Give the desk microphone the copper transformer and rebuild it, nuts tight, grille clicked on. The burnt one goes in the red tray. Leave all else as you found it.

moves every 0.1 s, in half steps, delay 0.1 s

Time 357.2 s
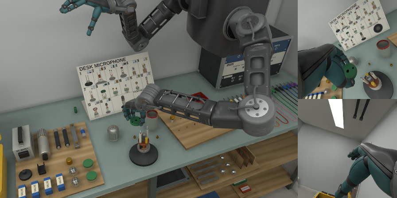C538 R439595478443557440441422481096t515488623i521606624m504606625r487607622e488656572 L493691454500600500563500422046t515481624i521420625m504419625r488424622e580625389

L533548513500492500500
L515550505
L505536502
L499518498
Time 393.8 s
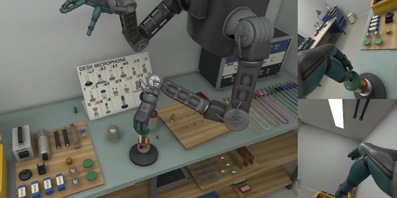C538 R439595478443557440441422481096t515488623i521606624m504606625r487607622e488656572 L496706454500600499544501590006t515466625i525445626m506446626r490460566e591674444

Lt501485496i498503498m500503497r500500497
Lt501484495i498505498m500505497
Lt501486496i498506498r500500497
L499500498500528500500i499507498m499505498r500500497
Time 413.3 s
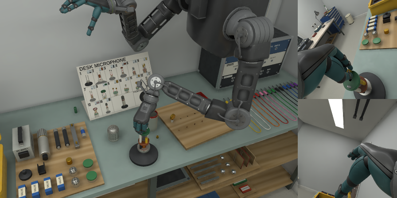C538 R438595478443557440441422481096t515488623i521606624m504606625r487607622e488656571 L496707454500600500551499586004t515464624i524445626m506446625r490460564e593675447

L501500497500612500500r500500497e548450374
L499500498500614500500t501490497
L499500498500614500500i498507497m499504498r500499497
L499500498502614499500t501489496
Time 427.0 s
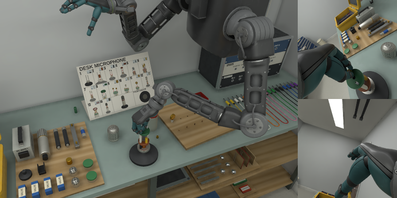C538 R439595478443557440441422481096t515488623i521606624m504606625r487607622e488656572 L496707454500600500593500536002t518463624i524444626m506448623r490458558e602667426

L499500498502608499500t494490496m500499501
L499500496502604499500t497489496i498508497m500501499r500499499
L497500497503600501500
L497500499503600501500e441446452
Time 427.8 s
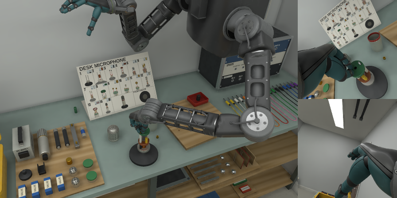C538 R438595478443557440441421481096t515488623i521606624m504606625r487607622e488656572 L495707453499600500539500408000t522460624i524442627m506454621r490457556e581641397

L500502504501614497500t493493497m501493504
L500502504499614498500i497514495m501491505
L500502506499614498500t495493497i498510496m500494503
L500502506500614500500
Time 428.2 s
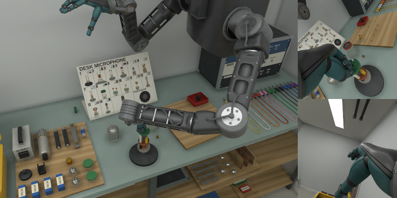C538 R438595478443557440441421481096t515488623i521606624m504606625r487607622e488656571 L495707453500600500462500407000t521459623i525444626m505456619r490457556e562641404

L500502506499602498500e419484540
L501500508499564498500
L501500508499526498500
L504502509500506500500
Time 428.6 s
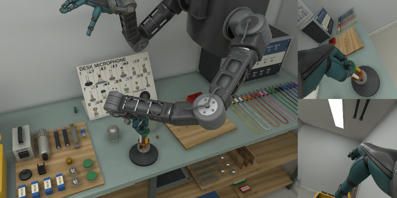C538 R438595478443557440441421481096t515488623i521606624m504606625r487607622e488656571 L495707453500600500419500442000t520457622i524448625m505457618r490457556e552639409

hold
hold
L502498506
L503494501
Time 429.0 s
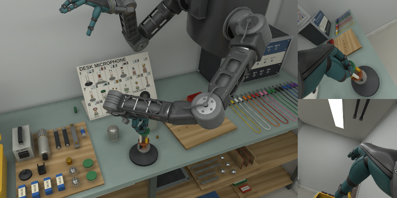C538 R438595478443557440441421481096t515488623i521606624m504606625r487607622e488656571 L495707453500600500417500444000t519458622i524448625m505457618r490457556e551639409

L502492499
L504488499
L502488499t498499500i499503499m501494503
L499488498t498498500m501497502r500500501
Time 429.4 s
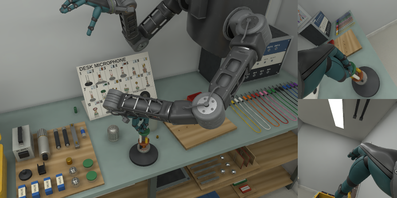C538 R439595478443557440441422481096t515488623i521606624m504606625r487607622e488656572 L495705453500600500417500444000t517457622i524448625m505451622r490457556e551638409

L498490501t499497499i499504499
Lt498501502i500502501m500501502r500503510
Lt498501502
Lt499500502
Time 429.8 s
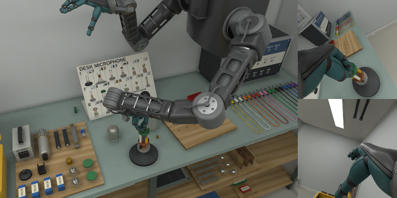C538 R439595478443557440441422481096t515488623i521606624m504606625r487607622e488656572 L495703453500600500417500444000t516459624i524448626m506449624r490459562e551638408

Lt499510500i501489500m500488500
L501500502500496500500i500493499m500488500
L501500504500492500500i500489499
L500498504500490500500i499495500
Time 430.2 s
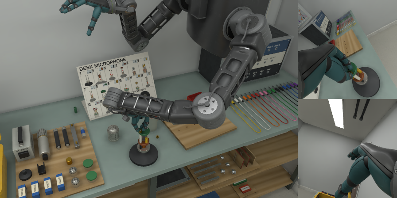C538 R439595478443557440441422481096t515488623i521606624m504606625r487607622e488656572 L495703453500600500418500442011t515467624i524442626m506439625r490460566e552638408

L499498503500478500500
L499498503500446500500i500499500
L503500501500416500500
L503500501500404500500
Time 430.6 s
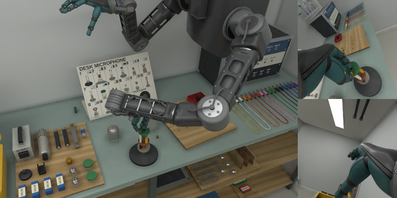C538 R438595478443557440441422481096t515488623i521606624m504606625r487607622e488656572 L495703454500600500436500423016t515469624i524438626m506438625r490460566e555639407

L501500502500402500500e582504462
L501500502500400500500
L502502499501400502500
L502502499501400502500
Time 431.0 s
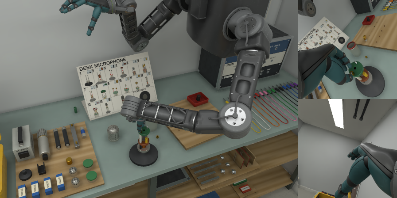C538 R439595478443557440441422481096t515488623i521606624m504606625r487607622e488656571 L495703454501600499500499400017t515469624i524437625m506438625r490460566e571640400

L502500499503402501500
L502500499503402501500
L500500500501404502500e569520508
L501500502501406502500e568546532
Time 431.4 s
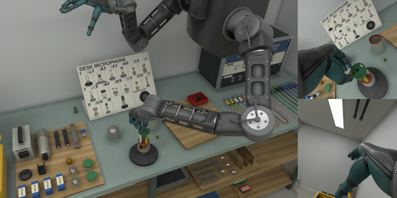C538 R439595478443557440441422481096t515488623i521606624m504606625r487607622e488656571 L495703453501600500563500423017t515469624i524437625m506438625r490460566e586639395

L501502502501410502500
L500502500499430503500
L499502498498454501500
L498502501498478501500
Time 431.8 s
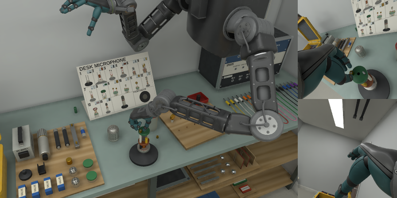C538 R439595478443557440441422481096t515488623i521606624m504606625r487607622e488656572 L495703453500600501595500469017t515469624i524437625m506438625r490460566e598649402

L499502498
hold
L500500500500500500500
hold
L501504502
L501510504
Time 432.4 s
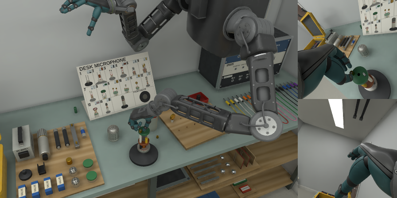C538 R439595478443557440441422481096t515488623i521606624m504606625r487607622e488656572 L495704453500600500596500473017t515469624i524437625m506438625r490460566e598650403

L501514504
L501514502
L500512500
L500508500
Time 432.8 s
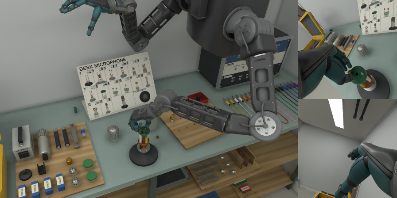C538 R439595478443557440441422481096t515488623i521606624m504606625r487607622e488656572 L496706454500600500596500473017t515469624i524437625m506438625r490460566e598650404

L500504500
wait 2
Lt500499500i500501500m500501500
Lt500495500i500505500m500505500
hold
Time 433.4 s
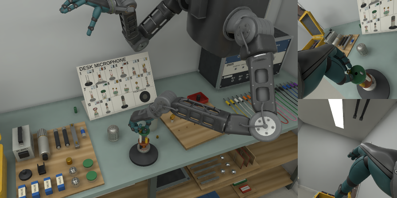C538 R439595478443557440441422481096t515488623i521606624m504606625r487607622e488656572 L496707454500600500596500473016t515469624i524438625m506438625r490460566e598651404

Lt500496500i500505500m500505500
Lt500496500i500506500m500505500
Lt500501500i500505500m500505500
Li500506500m500503500
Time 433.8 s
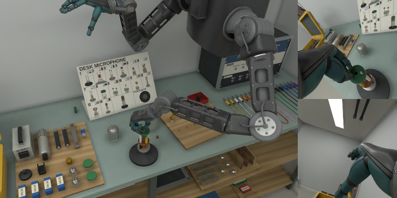C538 R439595478443557440441422481096t515488623i521606624m504606625r487607622e488656572 L496707454500600500596500473006t515465625i524444626m506444626r490460566e598651404

Lt501495499i499502499m500501499
Lt501489497i499503498m500502498r500500498
L502502499t501486496i498505497m500505497r500500497
Lt501492498i499504498m500504498
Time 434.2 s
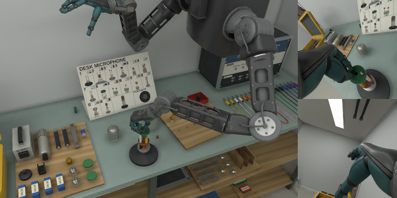C538 R439595478443557440441422481096t515488623i521606624m504606625r487607622e488656572 L495707454500600500596500473004t515464625i524446626m506445625r490460566e598651404

L500500500499524498500r500500497
L500500500499560498500r500500497
L498500501502586499500e451448457
L500500500502594499500r500500497e434440457
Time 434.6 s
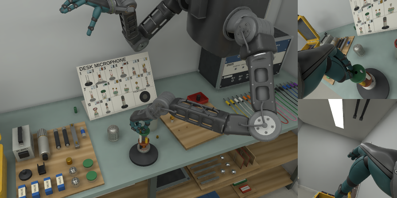C538 R438595478443557440441421481096t515488623i521606624m504606625r487607622e488656572 L495707454500600499586499449003t516463624i524445625m506445625r490460561e593645399

L500500500502596499500t498491497i498506498
L500500500502598499500t497490497r500499497e429480495
L499500503503598501500t498489496m500503498
L499500503502600499500i498508497m500503499r500499498
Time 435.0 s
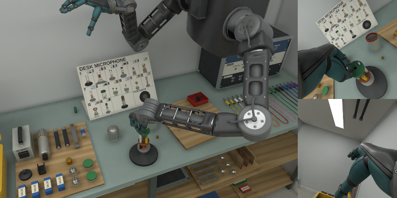C538 R438595478443557440441421481096t515488623i521606624m504606625r487607622e488656571 L495707453500600500536500407002t517462624i524444626m506448624r490459558e579639396

L501500504500600500500t499489496i498509497m500502499r500499499
L501500504500602500500
L501500502500600500500
L501500504500600500500t494490497m500498501r500499499e416490537
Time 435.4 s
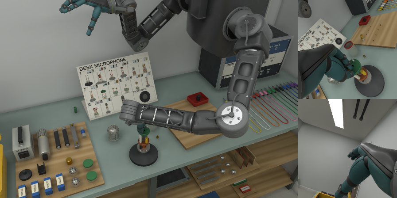C538 R438595478443557440441421481096t515488623i521606624m504606625r487607622e488656571 L495707454500600500476500403000t521462624i524444626m506450623r490458557e567640401

L501498504500582500500
L503498501498546501500
L503500501498516501500t493489496i498510497m501495503
hold
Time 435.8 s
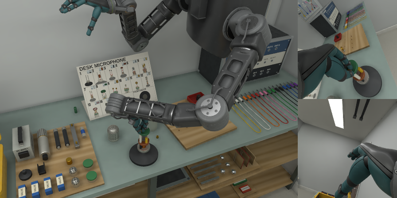C538 R438595478443557440441421481096t515488623i521606624m504606625r487607622e488656571 L495707454500600501429501429000t520462624i524443626m505452622r490457556e554639407

hold
Lt495492497i498508497
Lt498497499i499503499m500498501
Lt500501500i500499500m500499500
Lt500503500i500497500m500497500
Lt500505500i500495500m500494501
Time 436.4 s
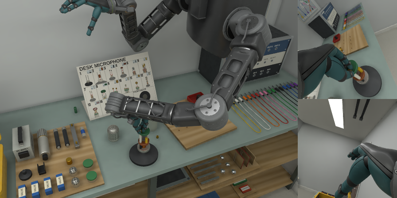C538 R438595478443557440441421481096t515488623i521606624m504606625r487607622e488656571 L495707454500600501428501430001t521463625i525442627m506453622r490457556e553638407

Lt497508500i499492499m500485503r500501504
Lt496507500i499495499m501482504r500501505
Lt496503500i499498499m501484503r500501506
Lt497500500m501495501r500501505
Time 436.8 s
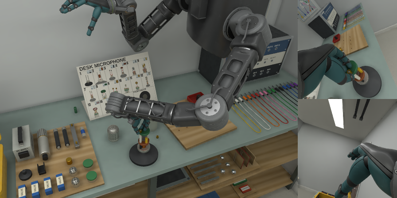C538 R439595478443557440441422481096t515488623i521606624m504606625r487607622e488656571 L495707454500600500428501430020t517471625i524435626m506437625r490458560e554638407

Li500501500m500501500r500501505
L500498500t499499500
L500486500m500502500
L501470502500498500500
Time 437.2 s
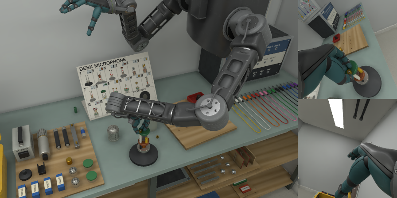C538 R439595478443557440441422481096t515488623i521606624m504606625r487607622e488656571 L495706454500600500428500430019t515470625i524436626m506436625r490460565e554639407

L504462505500490500500
L511464511500480500500
L515472518500470500500
L518480523500464500500
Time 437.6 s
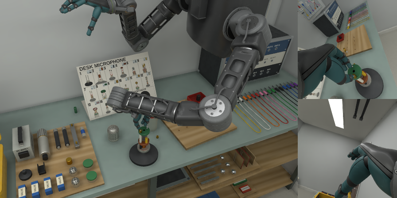C538 R439595478443557440441422481096t515488623i521606624m504606625r487607622e488656571 L496699456500600500435500424019t515470625i524436626m506436625r490459566e556637404

L520488524500460500500
L523492526500460500500
L523498526502460499500
L522500528502460499500
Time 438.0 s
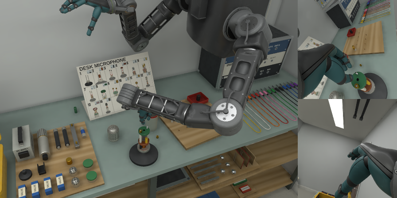C538 R439595478443557440441422481096t515488623i521606624m504606625r487607622e488656571 L500697461500600500458500409019t515470625i524436626m506436625r490459566e564638401

L522504528500460500500e539500485
L521506526500460500500e539498485
L520508524500460500500
L521512526502460499500
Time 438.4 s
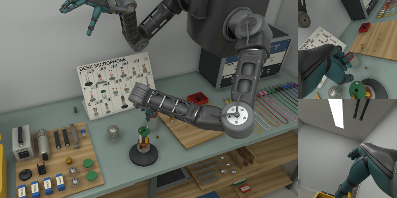C538 R439595478443557440441422481096t515488623i521606624m504606625r487607622e488656571 L505698467501600500489500401019t515470625i524436626m506436625r490459566e574638397

L521514526500460500500
L520516524500460500500
L518518523501460502500
L517520521501460502500
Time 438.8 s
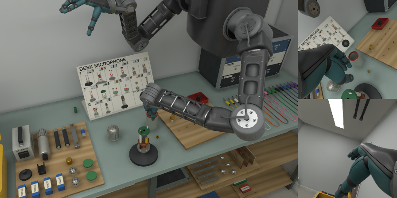C538 R439595478443557440441422481096t515488623i521606624m504606625r487607622e488656571 L508701471501600500514500401019t515470625i524436626m506436625r490459566e580639396

L517522521500460500500
L516524520500460500500
L513526518500460500500
L513526517500460500500
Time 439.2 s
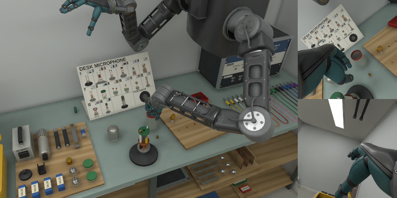C538 R439595478443557440441422481096t515488623i521606624m504606625r487607622e488656571 L512705475501600500541500409019t515470625i524436626m506436625r490459566e587641397

L512528515500460500500
L511530513501458502500
L509530513501458502500
L509530513500460500500
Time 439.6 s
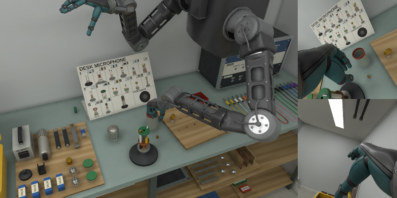C538 R439595478443557440441422481096t515488623i521606624m504606625r487607622e488656571 L515712479500600500568500427019t515470625i524436626m507436625r490459566e595647400

L507530512500460500500
L506530510500460500500
L507532508500460500500
L505534507498460501500
